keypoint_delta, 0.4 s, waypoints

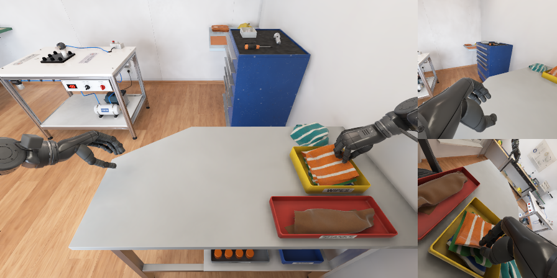R 479 496 433, 3 99 11, -100 3 2, 0, tips 15 34 125, 25 46 124, 4 52 126, -13 47 122, -27 49 109. L -271 403 356, 65 76 4, -14 17 -98, 35, tips 15 -22 125, 21 -72 125, 4 -72 125, -12 -73 122, -27 -75 109. Base. Head 0 40. Camera 574, 0 68 73, 100 0 0

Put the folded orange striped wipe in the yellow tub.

R511517496502499506502499506t502526490i494491495m500493496r500500500l500501500 L500500500500501496501499504t500500500m500500500l500500500 B500500500
